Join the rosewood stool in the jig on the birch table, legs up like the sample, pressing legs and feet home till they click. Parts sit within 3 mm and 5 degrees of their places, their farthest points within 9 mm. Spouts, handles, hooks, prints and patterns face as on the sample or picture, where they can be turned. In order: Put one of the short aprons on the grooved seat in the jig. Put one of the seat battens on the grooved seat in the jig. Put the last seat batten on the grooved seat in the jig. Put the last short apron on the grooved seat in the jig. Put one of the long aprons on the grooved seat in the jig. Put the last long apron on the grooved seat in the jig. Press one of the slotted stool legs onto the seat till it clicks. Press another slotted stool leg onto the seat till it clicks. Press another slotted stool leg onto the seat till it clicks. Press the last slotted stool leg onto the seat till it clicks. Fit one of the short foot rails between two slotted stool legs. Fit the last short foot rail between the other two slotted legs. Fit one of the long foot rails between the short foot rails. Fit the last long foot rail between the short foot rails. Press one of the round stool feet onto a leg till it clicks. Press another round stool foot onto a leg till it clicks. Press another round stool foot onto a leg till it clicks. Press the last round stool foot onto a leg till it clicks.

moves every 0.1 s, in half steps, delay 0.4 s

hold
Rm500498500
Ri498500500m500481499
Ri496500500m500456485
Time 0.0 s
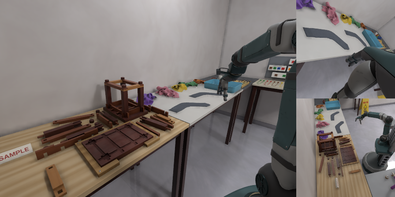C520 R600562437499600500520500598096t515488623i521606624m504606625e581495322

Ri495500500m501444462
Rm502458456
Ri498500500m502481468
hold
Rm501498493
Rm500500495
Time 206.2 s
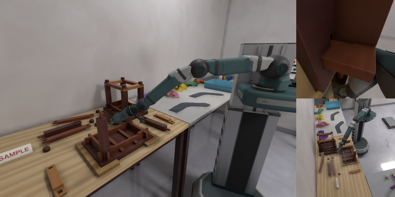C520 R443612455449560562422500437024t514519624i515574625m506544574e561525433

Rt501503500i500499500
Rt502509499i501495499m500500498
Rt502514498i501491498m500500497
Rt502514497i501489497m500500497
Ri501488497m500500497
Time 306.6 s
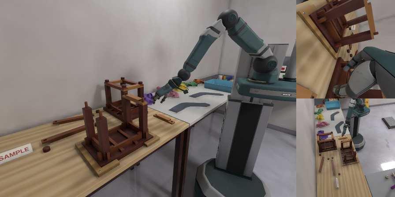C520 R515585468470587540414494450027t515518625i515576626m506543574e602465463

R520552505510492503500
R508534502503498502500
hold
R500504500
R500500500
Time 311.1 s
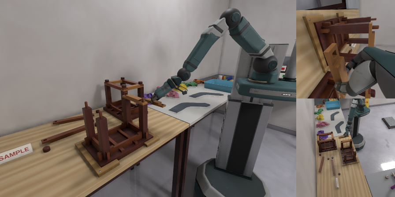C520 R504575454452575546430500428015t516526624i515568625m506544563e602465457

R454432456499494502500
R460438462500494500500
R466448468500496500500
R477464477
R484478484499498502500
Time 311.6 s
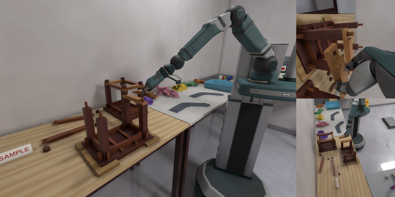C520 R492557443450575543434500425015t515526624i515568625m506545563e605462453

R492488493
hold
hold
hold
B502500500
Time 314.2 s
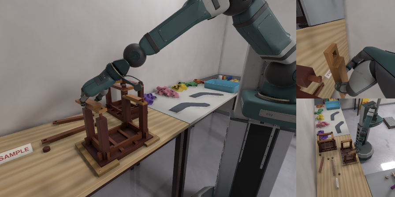C520 R443547371452575545432500427016t515526624i515568625m506545562e563463378

hold
Rt499512497
hold
hold
R499500509500502500500
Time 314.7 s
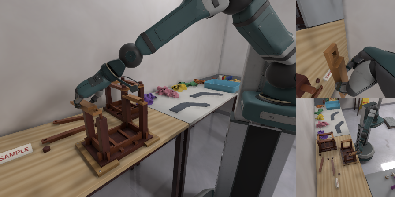C520 R441547368452575545431500427016t515526624i515568625m506545562e561463375

R498500522500504500500
R497502547500508500500
R496504565500510500500
R495508574500512500500
R494512571500512500500
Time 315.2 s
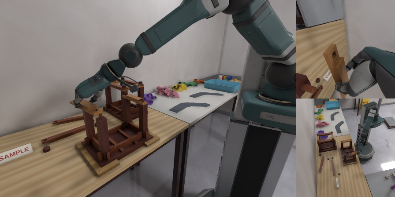C520 R441547369452575546431500428015t514526624i515568625m506545562e561463375

R497516552t501511498
R500518528502504501500
R501512510
Rt501511497i502489497
Rt501510498i502491498
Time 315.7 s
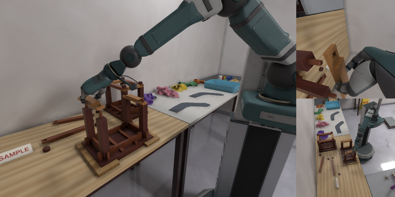C520 R440549385456575549425500434015t514526624i515568625m506545562e560464380

Rt501508498
R500500500t501510498
R500502500497502501500t501511497i501489497
R500504500495504501500t501512497
R501506498495504501500i501488497
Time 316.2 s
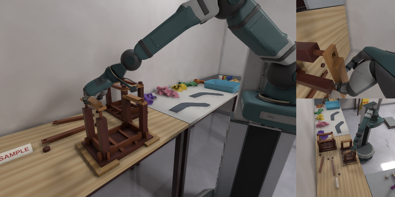C520 R440551388457575550424500435016t514525624i515568625m506545562e559465382

R499510497495504501500t501513497
R499514497i501487496
R500514500
R500514500t502513497
R500516500
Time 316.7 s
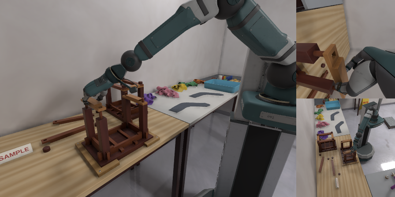C520 R440552388457576549423497437016t514526624i515568625m506545562e559465382

R500516500
R500514500
R502510501
R502512501
R500510500
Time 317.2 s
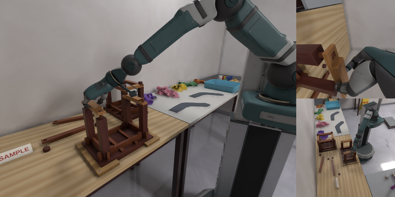C520 R439556388457576549422496437016t515526624i515567625m506545562e557467382

hold
hold
hold
R500502500
Rt502510498i502490498
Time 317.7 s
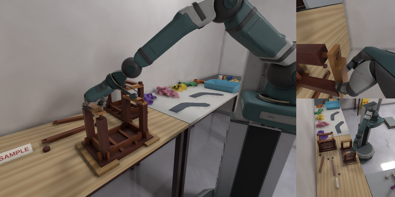C520 R439558388457576549422496438016t514526624i515568625m506545562e556468382

R500500500t501503499i501497499
Rt500499500i500501500
Rt500497500i500503500
Rt500495500i500505500
Ri500504500
Rm500499503
Rm500499506
Rt501499500i500501500m500500507
Rm500500506
Rm500500505
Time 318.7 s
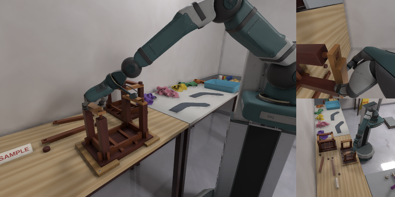C520 R439558388457576549422496438023t514521624i515573625m506545562e556468382

Rm500499505
Rm500500502
Rm500500502
R500492500m500500501
R500482500498502499500t500505500i500496500
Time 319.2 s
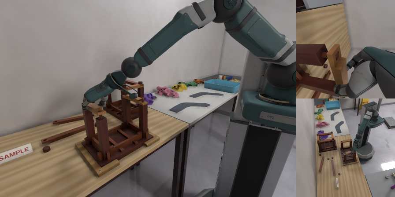C520 R439558388457576549422496438025t515520624i515574625m506544571e556468382

R499474502490506497500
R499472502483514494500i500496500
R498476503477518491500t500503500i500496500
R499480502474522489500t500503500i500496500
R501482498472524488500t500503500i500496500
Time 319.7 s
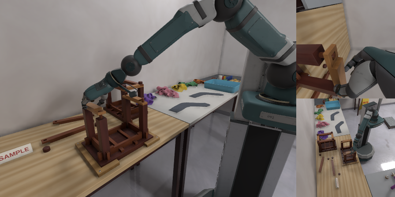C520 R439555388458577548421496438022t515522624i515573625m506544574e557467382

R503486495473524491500t500503500i500496500
R507492492473524491500t500503500i500496500
R508498491474526489500t500503500i500496500
R508500491474526489500t500499500i500496500
R508500491474526489500i500496500
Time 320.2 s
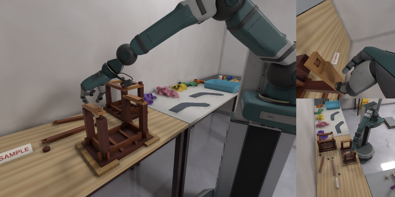C520 R440550387473589536411492455014t515527624i515567625m506544574e558466382

R510500492475526487500i501496500
R510502492477526488500i501496500
R510502492477526488500t500499500i500496500
R510504492478526489500i500496500
R507502492484522492500i500496500
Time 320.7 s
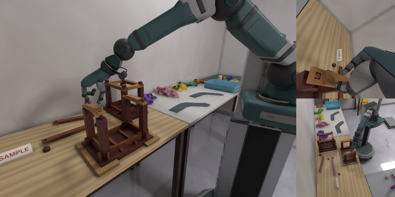C520 R443550384488598518403492479010t515527624i515562625m506544574e558466382

R503500495489514496500i501495500
R502500497495508497500i501495500
Rt500501500
R500500500500500500500t500506499i500496498m500500499
Rt500505500i500498500m500500501
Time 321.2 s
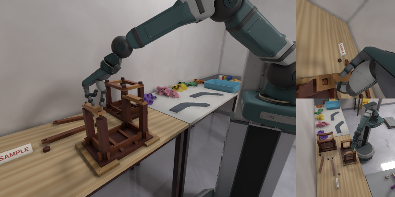C520 R445551382499600501400499501008t515526624i516556626m506544574e557467382

Rt500505500m500500501
Rt500504501
Rt500504500
Rt500505500
R503502499t500506500m500500499
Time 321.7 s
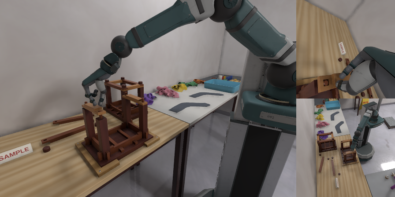C520 R445551382500600500400500503001t515531624i517551625m506544574e557467382

R503506499
R501512498t500505500
R500518500t500505500
R502522501t500504499i500496499
R502526501t501509497i501490497m500500498
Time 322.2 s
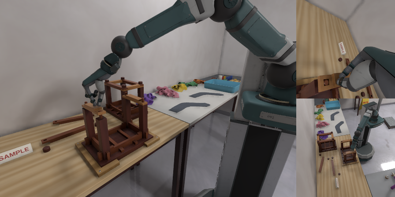C520 R445551382500600500400500503000t515537624i517551625m506544574e557467382

R500532500t502514494i503485494m500500497
R500534500m500500497
R500530500m500500497
R500530500t501514495i500488495m500500497
R500530500m500500497
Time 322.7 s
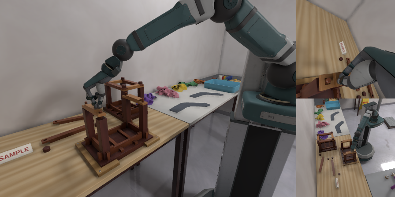C520 R446554381500600500400500503000t515540625i517550625m506544573e556468382

R499534502m500500497
Rm500500497
Rm500500497
Rm500500497
Rm500500497
